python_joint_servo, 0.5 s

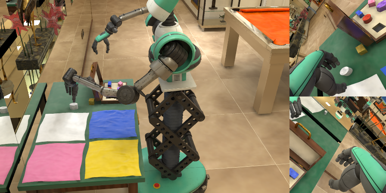R joints 68 102 -70 133 70 -51 35, 394 -343 1027, 0 -1 -100, 100 9 0, 52, tips 15 13 125, 21 80 126, 4 80 126, -12 81 122, -28 83 109. L joints 49 9 -36 68 60 -77 -61, 553 -2 898, 12 0 -99, -3 100 0, 53, tips 15 -13 124, 21 -80 125, 4 -81 125, -12 -82 122, -28 -83 110. Torso joints 316. Base. Camera 290 1479 1806, -8 -84 -53, -100 10 0
right.servo_j([1.184, 1.788, -1.219, 2.327, 1.219, -0.885, 0.608])
right.gripper.move(0.052)
right.move_thumb(0.015, 0.013, 0.125)
right.move_index(0.021, 0.080, 0.126)
right.move_middle(0.004, 0.080, 0.126)
right.move_ring(-0.012, 0.081, 0.122)
right.move_little(-0.028, 0.083, 0.109)
left.servo_j([0.848, 0.162, -0.637, 1.188, 1.053, -1.348, -1.069])
left.gripper.move(0.053)
left.move_thumb(0.015, -0.013, 0.124)
left.move_index(0.021, -0.080, 0.125)
left.move_middle(0.004, -0.081, 0.125)
left.move_ring(-0.012, -0.082, 0.122)
left.move_little(-0.028, -0.083, 0.110)
torso.move(0.316)
base.move(0.000, 0.000, 0.000)

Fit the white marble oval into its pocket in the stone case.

right.servo_j([1.184, 1.788, -1.220, 2.326, 1.220, -0.884, 0.607])
right.move_middle(0.004, 0.081, 0.125)
right.move_ring(-0.012, 0.082, 0.122)
left.servo_j([0.883, 0.057, -0.666, 0.968, 1.038, -1.239, -1.178])
left.gripper.move(0.052)
left.move_index(0.021, -0.081, 0.125)
left.move_ring(-0.012, -0.081, 0.122)
left.move_little(-0.028, -0.084, 0.110)
